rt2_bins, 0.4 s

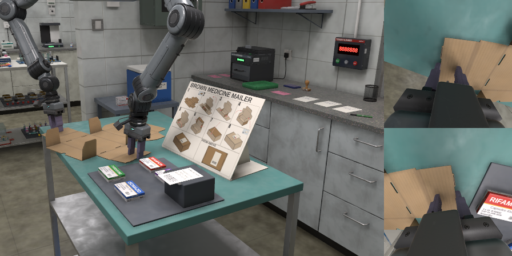R -78 -235 20, 0 13 -99, -1 -99 -13, 37. L -74 269 21, 0 -12 -99, -1 -99 12, 37. Base. Camera -1092 -1242 560, 77 56 -29, 59 -81 1

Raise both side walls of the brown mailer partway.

0 128 123 125 128 128 128 157 128 133 125 128 128 128 156 128 128 128
